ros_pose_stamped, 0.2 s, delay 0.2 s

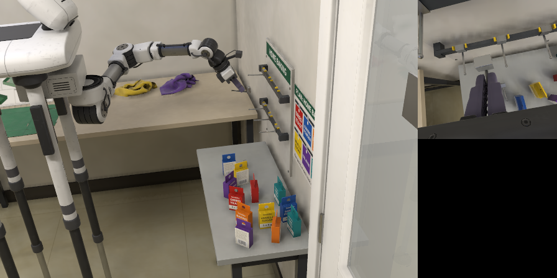R 829 185 365, 56 0 -83, 0 -100 0, 4. Base. Camera 506 -1520 1093, 9 87 -48, 99 -14 -7
pose: {position: {x: 0.8286, y: 0.1847, z: 0.3648}, orientation: {x: -0.956, y: 0.000, z: -0.295, w: 0.000}}
gripper: {position: 0.0037}
base: {forward: 0.0000, left: 0.0000, turn_left: 0.000}

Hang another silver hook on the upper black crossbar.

pose: {position: {x: 0.8765, y: 0.1497, z: 0.4356}, orientation: {x: -0.962, y: 0.008, z: -0.272, w: -0.003}}
gripper: {position: 0.0000}
